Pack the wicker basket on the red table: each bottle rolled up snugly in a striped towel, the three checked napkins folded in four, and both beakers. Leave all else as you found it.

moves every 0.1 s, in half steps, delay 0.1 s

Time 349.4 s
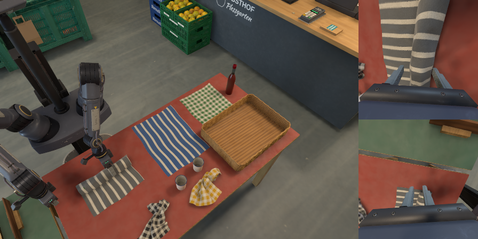C554 R359765332500600500420500560022e304668372 L406795383519595475442532575076e398671436

L498504500483500488500e381496468
L500508498489500491500
L502514496494500495500e446516476
L506516497e488518481
L504512498e509512489
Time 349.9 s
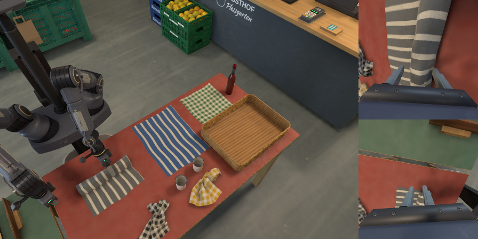C554 R359765332500600500420500560022e304668372 L406798382526590466445543572076e379673429

L504506498e513506493
L502502500e506504497
Le504502498
hold
L500500500500500500460
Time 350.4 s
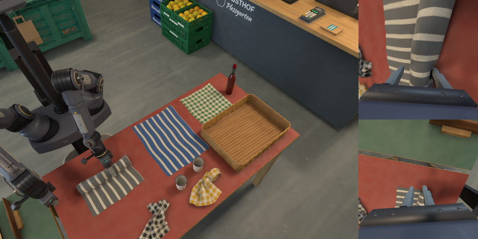C554 R359765332500600500420500560022e304668372 L406799382526590466445543571076e381673429

L500500500500500500460
L500498502500500500460
hold
hold
L500498500498500500460
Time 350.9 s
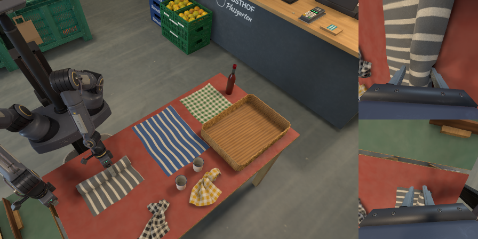C554 R359765332500600500420500560022e304668372 L406799382526591467445542572052e379673428

L500498500498500500490
L502498502500500500490
L500498502500500500490
hold
hold
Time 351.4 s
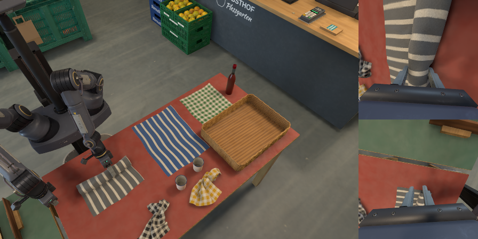C554 R359765332500600500420500560022e304668372 L406799382526591466445542572052e380673428

hold
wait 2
L498506502504500504500e428518482
L500498500511500509500e352538473
L500492500517500512500
L502490498523498515500
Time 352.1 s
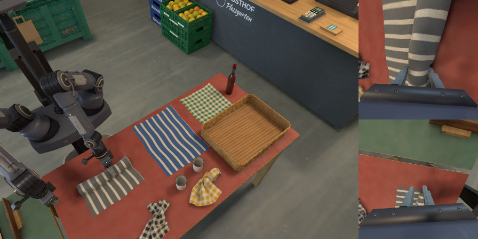C554 R359765332500600500420500560022e304668372 L406799382521594472443535574052e358680424

L504490498522500517500
L504492498524500517500
L504494498522500517500
L504494498522500517500
L504490498522500519500
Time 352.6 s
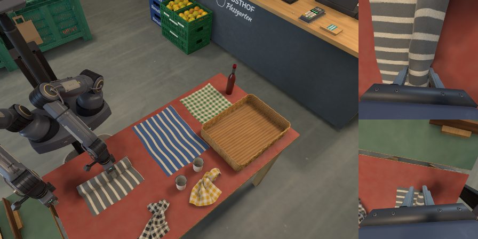C554 R359765332500600500420500560022e304667372 L407798381505600495439507579052e357689418

L504490498522500519500
L502494498522500519500
L502498498522500519500
L502498496524500519500
L504498498522500519500
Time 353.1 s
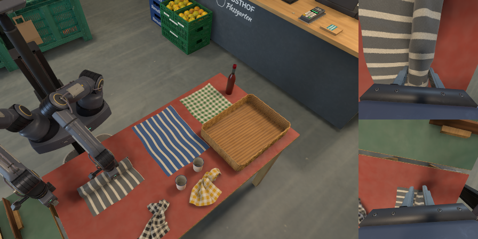C554 R359765332500600500420500560022e304667372 L408798380487597518440478577052e368698411

L504498498522500519500
L502498498524500519500
L502498498524500519500
L504498498522498519500
L502498498516498516500
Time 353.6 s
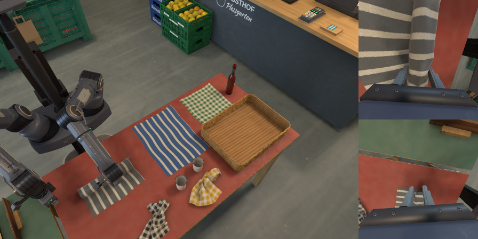C554 R359765332500600500420500560022e304667372 L409798378471588538446453569052e379709407

L502498500511500511500
L500498502508500505500
hold
hold
hold
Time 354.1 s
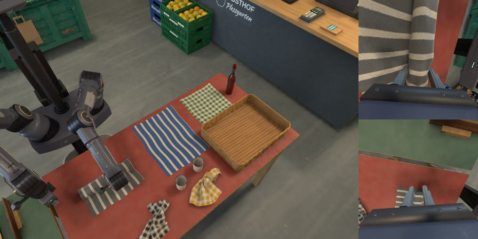C554 R359765332500600500420500560022e304667372 L409798378464581546450441563052e386716406

hold
hold
L500500504500500500510
L500500504500500500507
hold
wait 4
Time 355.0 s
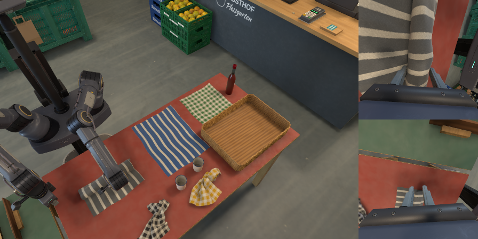C554 R359765332500600500420500560022e304667372 L409798378464581546450441563059e386716406

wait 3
L502496500
L502492498
L504488496
L507486495
L504486496
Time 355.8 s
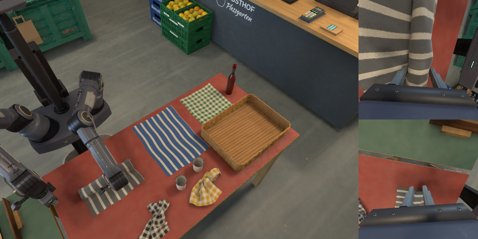C554 R359765332500600500420500560022e304667372 L410797377464581547450441563059e387716406

L502490498
L502494500
hold
hold
hold
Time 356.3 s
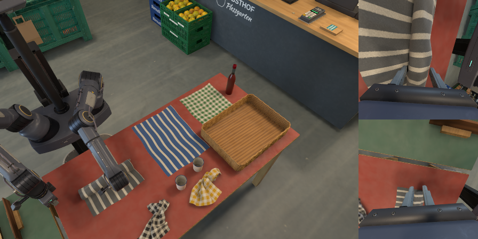C554 R359765332500600500420500560022e304667372 L411795376464581547450441563059e388716406

L500500502492500497517
L500500504487500492500
L497498506481500486500
L497500506476500481500
L498500504472500479500
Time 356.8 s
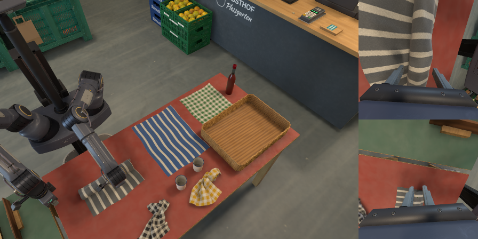C554 R359765332500600500420500560022e304667372 L410796377472590535445456570076e379707408

L498500504472502479500
L498498504474502479500
L500498504474500479500
L500498504472500479500
L499496506472500479500
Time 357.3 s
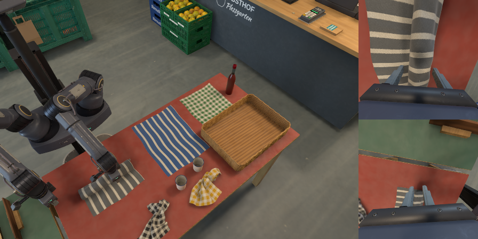C554 R359765332500600500420500560022e304667372 L410796377492599510439487578076e365694413

L497496506472500479500
L498496504472500479500
L498496504474500479500
L500496504474500481500
L500496504479500486500
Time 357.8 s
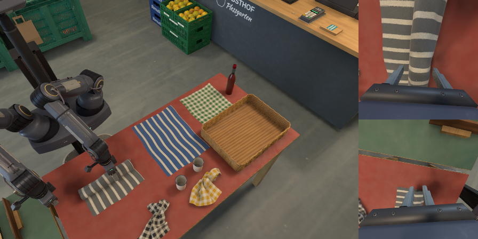C554 R359765332500600500420500560022e304668372 L409795378511598484440519578076e355685421

L500496504485500488500
L500496504493500493500
L500498504
hold
hold
L500500502494500495500
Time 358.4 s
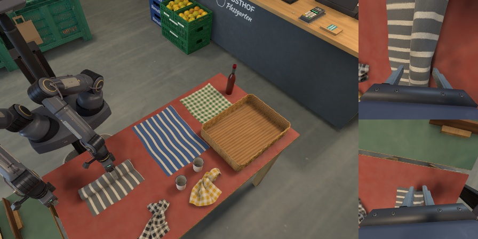C554 R359765332500600500420500560022e304668372 L409795378517596478441528576076e354683423

L500500502487500490500
L500502504483500488500
L502504502485500488500
L504510500491500493500
L504516496
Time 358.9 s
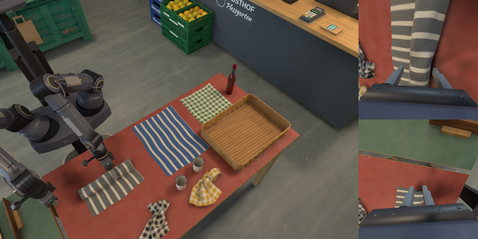C554 R359765332500600500420500560022e304667372 L409796378525591467444541572076e362678425

L504518496
L504512498
L502506500498500500500
hold
L500498502
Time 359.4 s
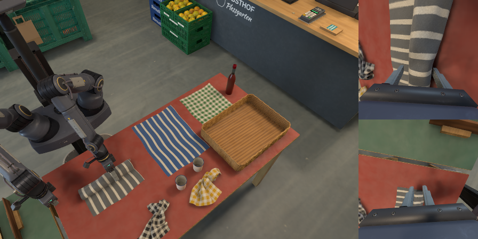C554 R359765332500600500420500560022e304667372 L410800377525591466444542572076e368678424

hold
L500498502500500500460
L500498502500500500460
L500498502500500500460
L500500502500500500460
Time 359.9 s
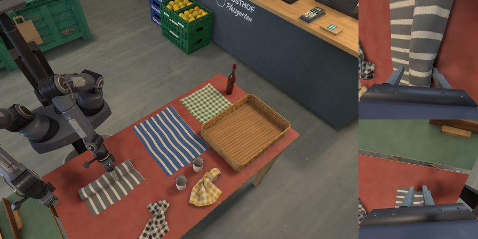C554 R359765332500600500420500560022e304667372 L410799377526591466444542572060e367678424

L500500502500500500460
L500500502500500500490
L500500502500500500490
L500500502500500500490
hold
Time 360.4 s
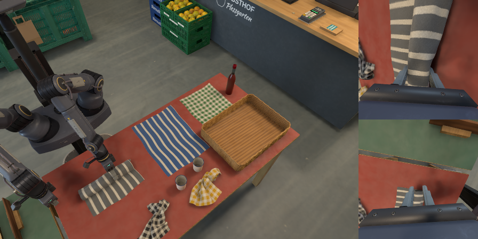C554 R359765332500600500420500560022e304668372 L410799377526591467444542572051e366679424

hold
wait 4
L500500502504500504500
L500494502509500509500e433534486
L500492502517500512500
L500490500523500515500
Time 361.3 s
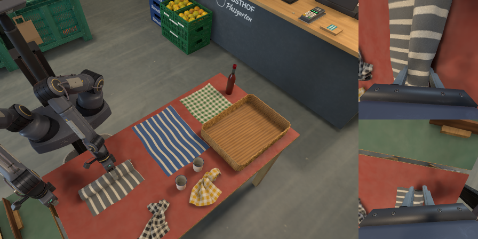C554 R359765332500600500420500560022e304668372 L410799377522593470443537573051e359682422

L502492500522500517500
L502494500522500517500
L502494500522500517500
L502494500522500519500
L504494500522500519500
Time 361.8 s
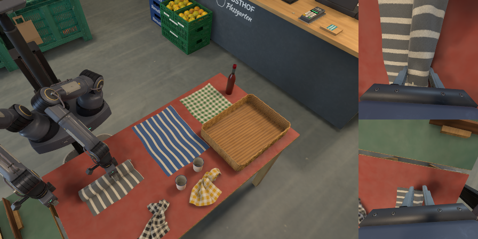C554 R359765332500600500420500560022e304667372 L410798376506600493439510579051e356692416

L502490500522500519500
L502492500524500519500
L502496500524500519500
L502498500522500519500
L500498500522500519500
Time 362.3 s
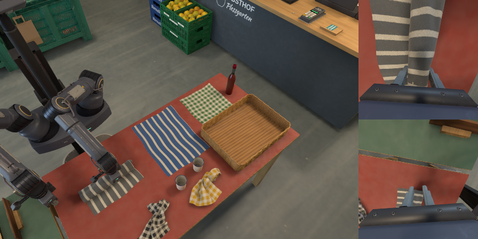C554 R359765332500600500420500560022e304667372 L411798376486597518440477577052e370702410

L500498500524500519500
L502498500524500519500
L502498500522500519500
L502498500522500519500
L500498500519500514500
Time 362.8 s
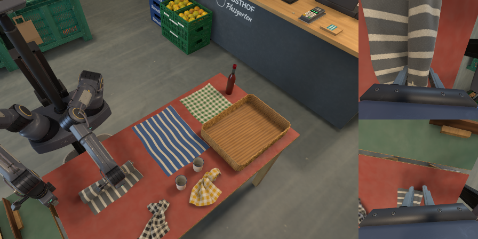C554 R359765332500600500420500560022e304667372 L412798375470587539447450568051e385715406

L500498502513500510500
L500496504505500507500
hold
hold
hold
